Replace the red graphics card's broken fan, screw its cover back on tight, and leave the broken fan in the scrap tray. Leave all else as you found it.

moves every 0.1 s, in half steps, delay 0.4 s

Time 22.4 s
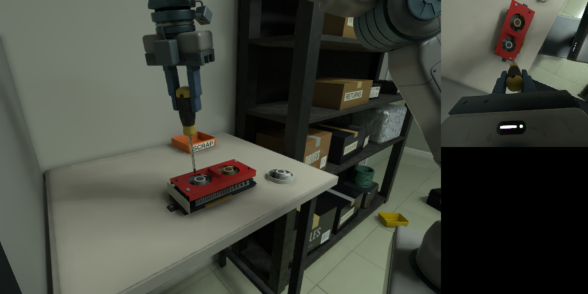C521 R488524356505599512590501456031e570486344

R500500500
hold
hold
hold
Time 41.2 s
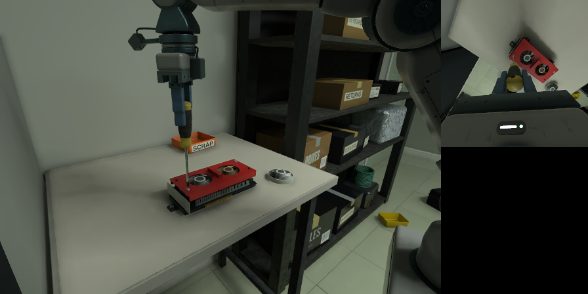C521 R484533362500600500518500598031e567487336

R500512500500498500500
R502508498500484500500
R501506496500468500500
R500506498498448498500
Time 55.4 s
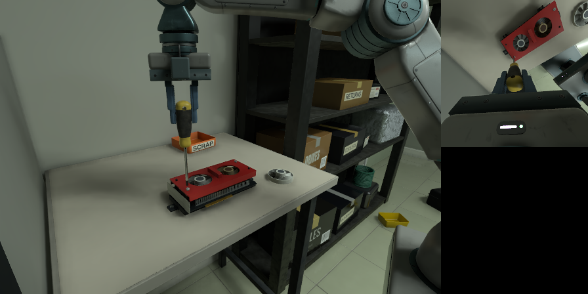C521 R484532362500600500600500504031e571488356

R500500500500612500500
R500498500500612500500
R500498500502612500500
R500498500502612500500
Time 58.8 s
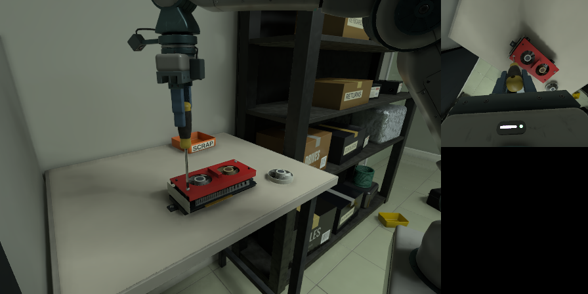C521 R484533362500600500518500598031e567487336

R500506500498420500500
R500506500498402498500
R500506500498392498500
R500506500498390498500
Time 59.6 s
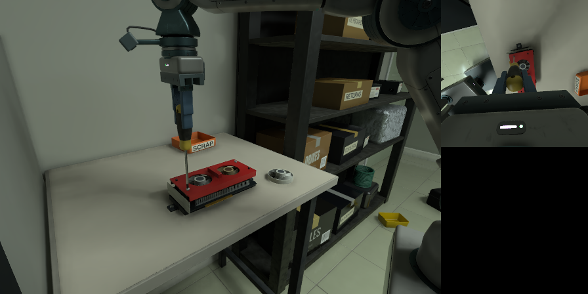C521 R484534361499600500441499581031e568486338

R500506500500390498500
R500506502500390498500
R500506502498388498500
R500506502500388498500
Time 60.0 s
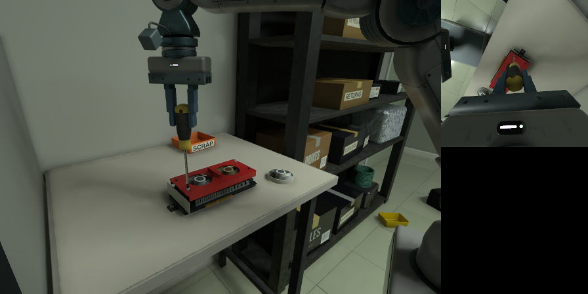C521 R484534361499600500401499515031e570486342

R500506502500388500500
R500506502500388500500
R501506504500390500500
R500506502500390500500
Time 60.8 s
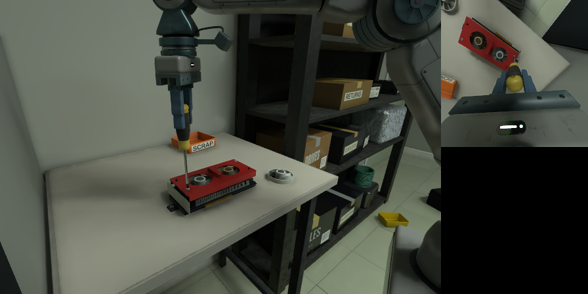C521 R484534361500600499486499401031e570486348

R500506502500390502500
R500506502498388502500
R498506502498388502500
R498506502498388500500
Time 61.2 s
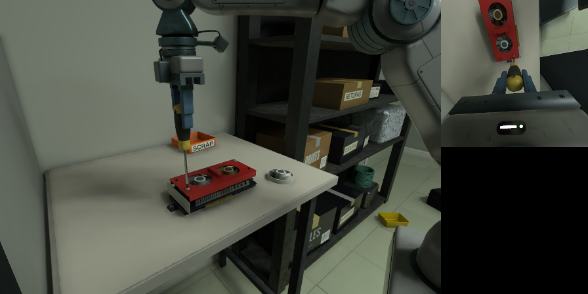C521 R484534361500600499561499421031e570487351

R498506500498388500500e501508526
R498506500498388502500
R498506500498390502500
R498506500498390500500
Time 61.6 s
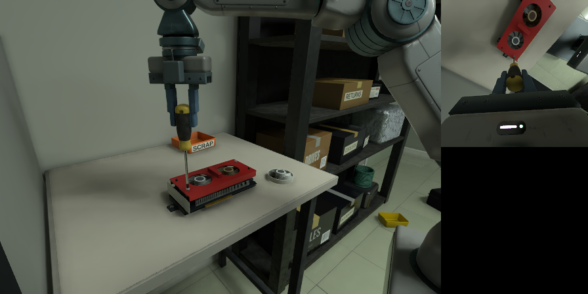C521 R485534361500600500599500488031e571488354

R498506500498396500500
R500506500498408500500
R500506502498426500500
R501506504498444500500
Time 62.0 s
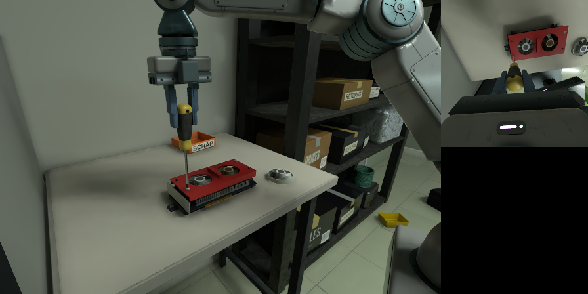C521 R484534361500600500578500562031e571489359

R501506504498464500500
R500506502500482500500
hold
hold
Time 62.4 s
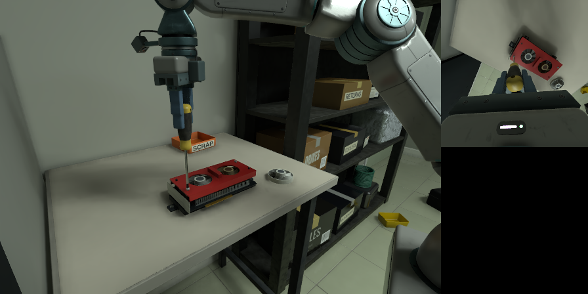C521 R484534361500600501525499597031e571490362

R500506502
R500500502500502500500
R500492502500504498500
R500488500500512500500
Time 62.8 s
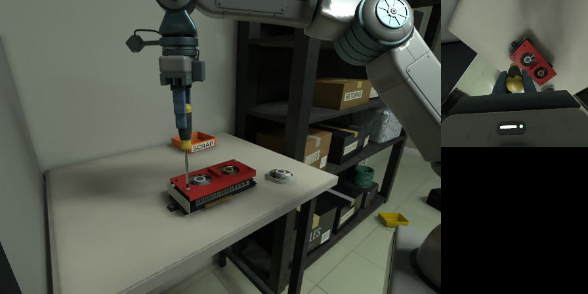C521 R484534361500600500508500600031e571490363

R500488500502524500500
R502492500502542500500
R500496500500560500500
R500498500500580500500
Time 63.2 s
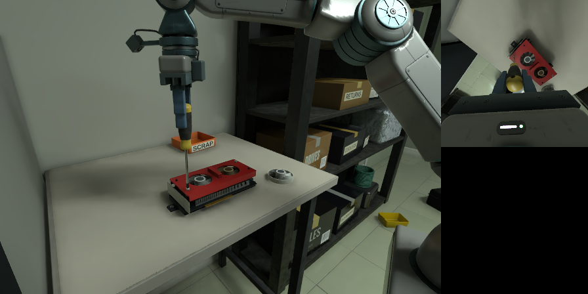C521 R484534362500600500509500600031e571491363

R500498500502598500500
R500500500502608500500
R502500500502610500500
R500498500502612500500
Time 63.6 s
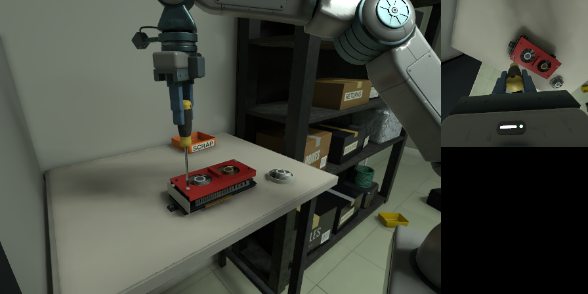C521 R484532362500600500537500593031e571490361

R500498498500612500500
R500498500500612500500
R502498502502612498500
R500500500502612498500
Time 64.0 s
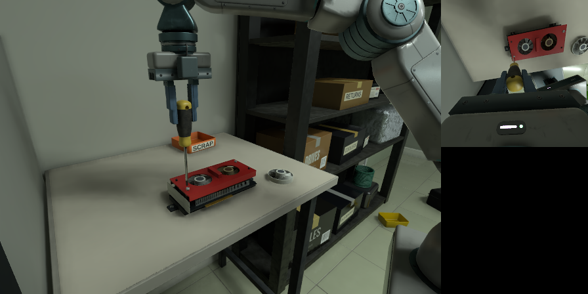C521 R484532362500600500590500543031e571488357

R500500500502612500500
R502498500502612500500
R502498500502612500500
R500500500502612500500
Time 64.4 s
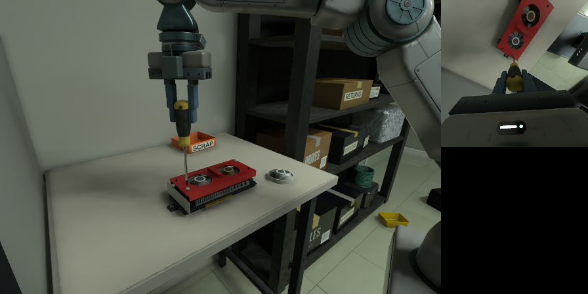C521 R484532362500600500593500464031e571487354

R500500500502612500500
R500498500500612500500
R500498500500612500500
R500498500502612500500
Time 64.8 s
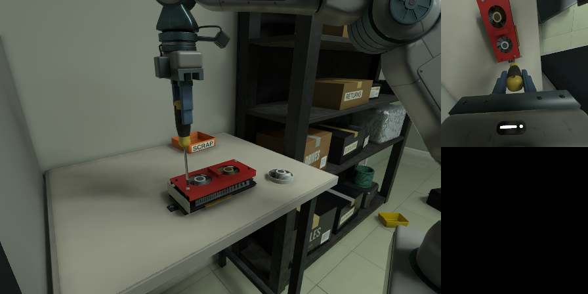C521 R484532362500600500539500408031e570487350

R500498500502612500500
R500498500502612500500
R500500502502612500500
R500500500502612500500
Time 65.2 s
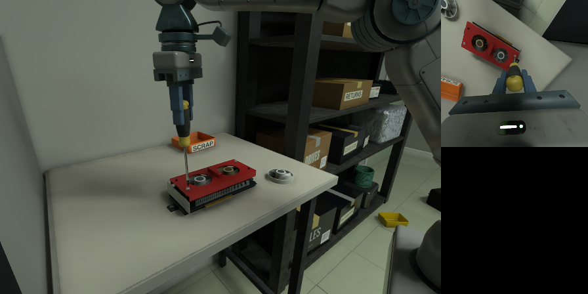C521 R484532362500600500460500408031e570486347

R500500500502614500500
R502498500500614500500
R502498500502612500500
R500498502502612500500
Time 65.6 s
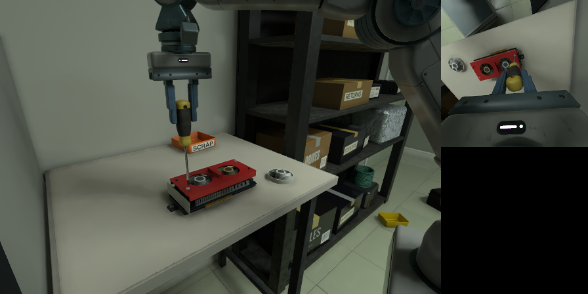C521 R484532362500600500406500466031e569486344

R500500500502612500500
R500500500502612500500
R502498500502612500500
R500498500502604500500
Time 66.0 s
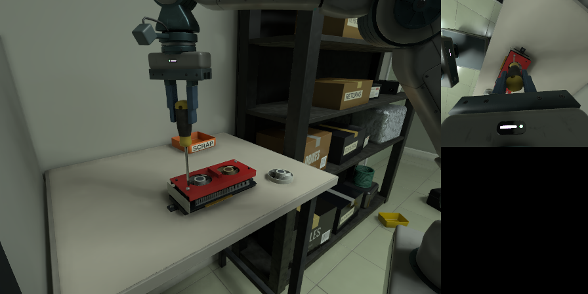C521 R484532362500600500407500536031e569486341

R500498500502592500500
R500498500500566500500
R502498500500532500500
hold
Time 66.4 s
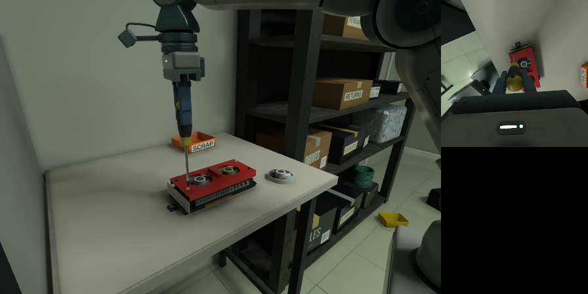C521 R484532362500600500471500596031e568486337

hold
hold
R500502500
R498506498
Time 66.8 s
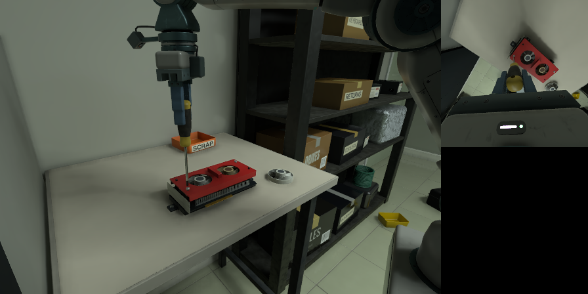C521 R484532362500600500518500598031e567487336

R498512498
R500514500500498500500
R502510500500486500500
R500508498500468500500
R500508498498446500500
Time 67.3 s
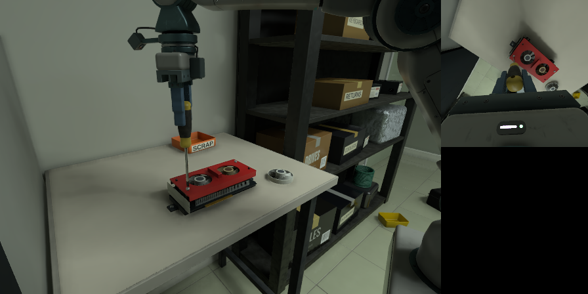C521 R484533362500600500519500598031e567487335

R500508500498430500500
R500508500498412500500
R500508500498396498500
R500508500498390498500
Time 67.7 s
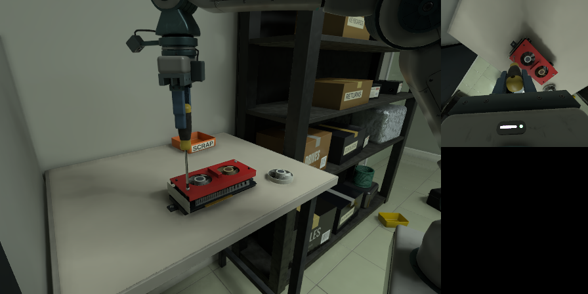C521 R484534361500600501508499600031e567486335

R500508500498388498500
R500508500498388498500
R500508502498388498500
R500508502498390498500
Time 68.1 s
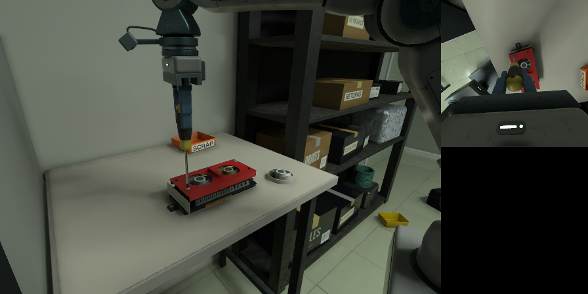C521 R484534361499600501450499587031e568486338

R500508500500390498500
R500508500500388498500
R500508502500388500500
R501508504498388500500
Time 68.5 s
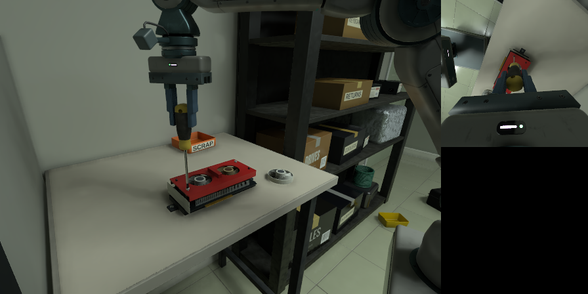C521 R484534361499600500403499525031e569486341

R500508502500390500500
R500508502500390500500
R500508502500388500500
R498508502500388500500
